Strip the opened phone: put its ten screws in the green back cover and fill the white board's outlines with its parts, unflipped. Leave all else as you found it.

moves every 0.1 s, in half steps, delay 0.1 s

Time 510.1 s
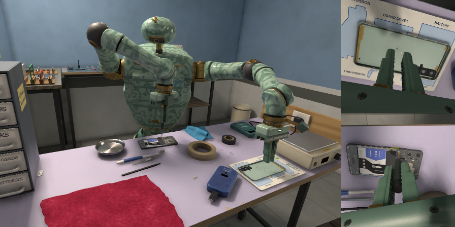C520 R496584453500600500572500570011e431500463 L587595401503599490412498453012e593527477

R500500503501392501500
R500500503501390501500
R500500503503390500500
R499498501503392500500e496502498
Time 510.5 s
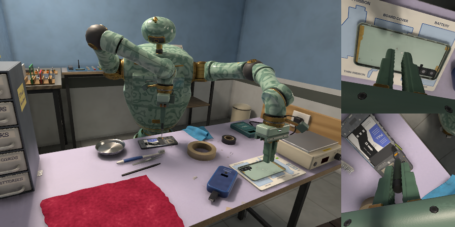C520 R496584454499600500497500600011e430502462 L587595401503599490412498453012e593527477

R499498501500392500500
R499500501500392500500
R499500501501392501500
R499498501501392501500
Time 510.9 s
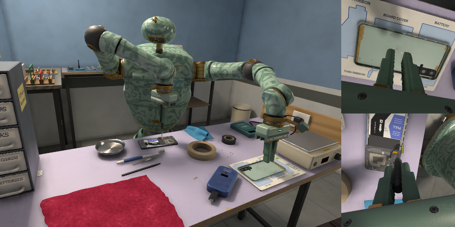C520 R496584454500600500425500566011e429502462 L587595401503599490412498453012e593527477

R499498501501392501500
R499498501501392501500
R499498501500392500500
R499500501500392500500
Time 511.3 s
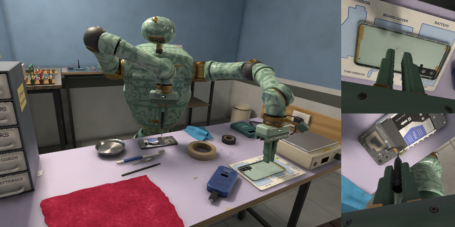C520 R496584454500600500400500490011e428504461 L587595401503599490412498453012e593527477

R499500501501390501500
R500500500500398503500e504498502
R500498500499438501500
R499498501500478500500
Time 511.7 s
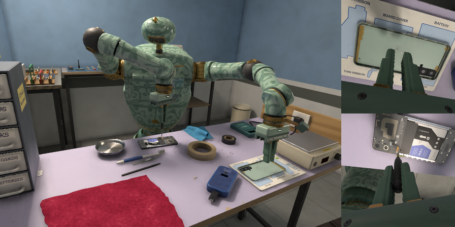C520 R495584454500600500434500424011e428504461 L587595401503599490412498453012e593528477

hold
hold
R501488477500512500500
R503478456500522500500
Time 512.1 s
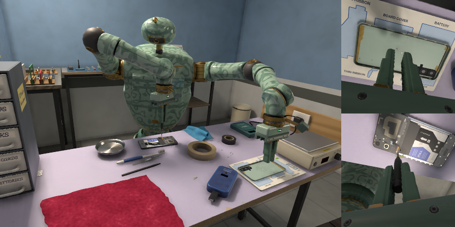C520 R495583453500600500437500422011e428504461 L587595401503599490412498453012e593528477

R502482449500524500500
R504492453499522501500
R501498472497514500500
hold
